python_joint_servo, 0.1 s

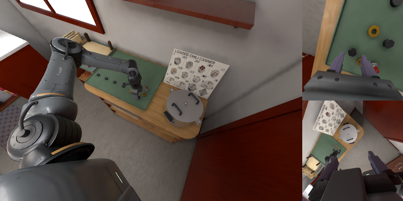R joints 153 1 -138 52 74 110 -53, 450 -13 745, 16 11 -98, -31 -94 -16, 94. L joints 91 66 -123 99 -58 -4 66, 413 432 70, 0 0 -100, 83 56 0, 50. Torso joints 767. Base. Head 47 63. Camera 203 46 790, 31 33 -89, 73 -68 0
right.servo_j([2.670, 0.025, -2.416, 0.916, 1.298, 1.916, -0.934])
right.gripper.move(0.094)
left.servo_j([1.597, 1.159, -2.151, 1.733, -1.019, -0.073, 1.148])
left.gripper.move(0.050)
torso.move(0.767)
base.move(0.000, 0.000, 0.000)
head.move(0.818, 1.098)

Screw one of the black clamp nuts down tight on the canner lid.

left.servo_j([1.532, 1.127, -2.155, 1.690, -0.958, -0.084, 1.139])
